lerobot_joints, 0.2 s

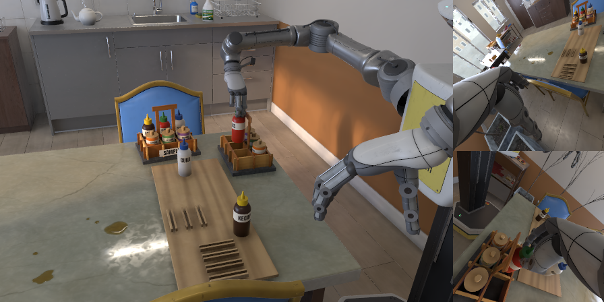R joints 61 91 -62 85 136 -84 -90, 528 -523 208, 1 0 -100, -8 100 0, 21, tips 15 32 134, 26 70 136, 6 69 135, -11 47 60. L joints 21 86 26 130 103 -93 25, 453 399 428, 0 0 -100, -91 42 0, 104, tips 9 10 133, 25 -112 135, 7 -113 135, -11 -113 131. Torso joints 675. Base. Camera 694 829 763, -8 -88 -47, -100 8 1
{"right_j1.pos": 60.9, "right_j2.pos": 91.1, "right_j3.pos": -62.4, "right_j4.pos": 84.9, "right_j5.pos": 136.4, "right_j6.pos": -84.2, "right_j7.pos": -89.6, "right_grip.pos": 21, "right_thumb_x.pos": 15.5, "right_thumb_y.pos": 31.6, "right_thumb_z.pos": 133.7, "right_index_x.pos": 25.7, "right_index_y.pos": 69.6, "right_index_z.pos": 135.6, "right_middle_x.pos": 6.0, "right_middle_y.pos": 68.6, "right_middle_z.pos": 135.2, "right_ring_x.pos": -10.7, "right_ring_y.pos": 46.8, "right_ring_z.pos": 60.2, "left_j1.pos": 20.8, "left_j2.pos": 86.1, "left_j3.pos": 26.5, "left_j4.pos": 129.8, "left_j5.pos": 103.3, "left_j6.pos": -92.7, "left_j7.pos": 25.4, "left_grip.pos": 100, "left_thumb_x.pos": 8.8, "left_thumb_y.pos": 10.0, "left_thumb_z.pos": 133.1, "left_index_x.pos": 24.9, "left_index_y.pos": -112.4, "left_index_z.pos": 134.9, "left_middle_x.pos": 6.5, "left_middle_y.pos": -112.6, "left_middle_z.pos": 135.3, "left_ring_x.pos": -11.3, "left_ring_y.pos": -113.2, "left_ring_z.pos": 131.3, "t1.pos": 674.8, "forward.pos": 0.0, "left.pos": 0.0, "turn_left.pos": 0.0}

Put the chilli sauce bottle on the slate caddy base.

{"right_j1.pos": 60.8, "right_j2.pos": 90.5, "right_j3.pos": -63.8, "right_j4.pos": 84.8, "right_j5.pos": 136.1, "right_j6.pos": -83.7, "right_j7.pos": -90.8, "right_grip.pos": 6, "right_thumb_x.pos": 15.5, "right_thumb_y.pos": 50.6, "right_thumb_z.pos": 127.7, "right_index_x.pos": 23.9, "right_index_y.pos": 58.7, "right_index_z.pos": 132.4, "right_middle_x.pos": 6.6, "right_middle_y.pos": 60.2, "right_middle_z.pos": 131.4, "right_ring_x.pos": -10.7, "right_ring_y.pos": 46.9, "right_ring_z.pos": 60.2, "left_j1.pos": 20.7, "left_j2.pos": 86.1, "left_j3.pos": 26.6, "left_j4.pos": 129.8, "left_j5.pos": 103.3, "left_j6.pos": -92.8, "left_j7.pos": 25.3, "left_grip.pos": 100, "left_thumb_x.pos": 8.8, "left_thumb_y.pos": 9.9, "left_thumb_z.pos": 133.1, "left_index_x.pos": 24.9, "left_index_y.pos": -112.5, "left_index_z.pos": 134.8, "left_middle_x.pos": 6.5, "left_middle_y.pos": -112.6, "left_middle_z.pos": 135.3, "left_ring_x.pos": -11.3, "left_ring_y.pos": -113.2, "left_ring_z.pos": 131.3, "t1.pos": 675.0, "forward.pos": 0.0, "left.pos": -0.1, "turn_left.pos": 0.0}
